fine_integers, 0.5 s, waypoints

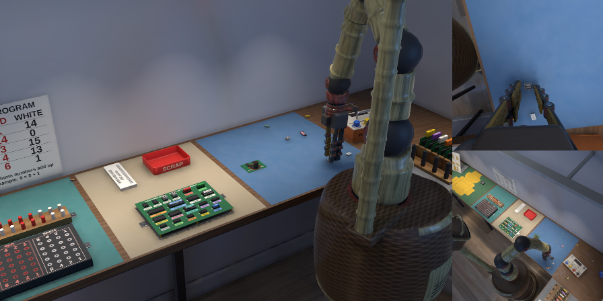R 352 -251 40, 0 0 -100, 93 -36 0, 31. Base. Camera -520 1213 990, 60 -63 -49, -73 -69 -1
35226,-25064,4008,25888,17764,11,3118,0,0,0

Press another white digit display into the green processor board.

35336,-25054,2529,25915,17688,26,3116,0,0,0
